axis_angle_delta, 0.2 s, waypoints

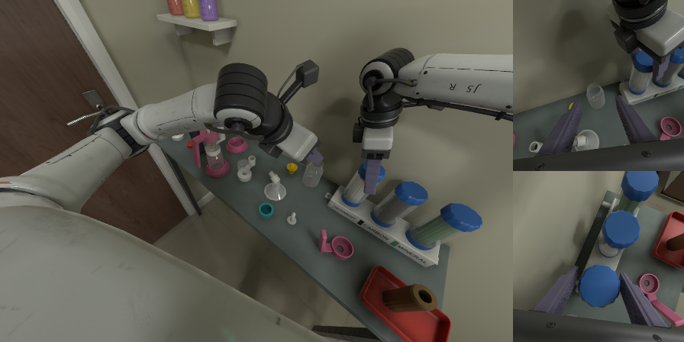R 527 -131 153, -2 -34 -94, -100 6 0, 71. L 481 46 222, 61 -33 -72, -48 -88 0, 60. Base. Camera 142 31 507, 61 27 -75, 40 -92 0

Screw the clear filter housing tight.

right position: 0.0 0.0 0.1; rotation: 0.00 -0.02 1.00 1.7
left position: 0.0 0.0 0.0
base: 0.0 0.0 0.0
